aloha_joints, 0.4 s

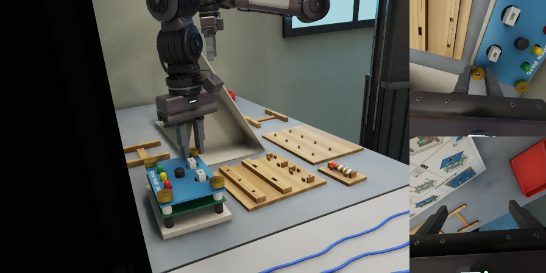R joints 0 -7 -9 107 -22 -109 31, 429 -111 212, 0 0 -100, 0 -100 0, 110. L joints 72 54 -118 78 -46 -2 -114, 441 375 78, 0 0 -100, 77 64 0, 25. Torso joints 930. Base. Camera 334 938 322, 13 -93 -36, -99 -10 -9
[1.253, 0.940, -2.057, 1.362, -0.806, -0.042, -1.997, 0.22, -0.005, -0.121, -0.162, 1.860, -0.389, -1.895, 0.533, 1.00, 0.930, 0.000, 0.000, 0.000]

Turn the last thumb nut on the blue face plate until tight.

[1.339, 0.909, -2.208, 1.372, -0.738, 0.010, -2.556, 0.36, -0.006, -0.119, -0.162, 1.857, -0.389, -1.890, 0.534, 1.00, 0.931, 0.000, 0.000, 0.000]
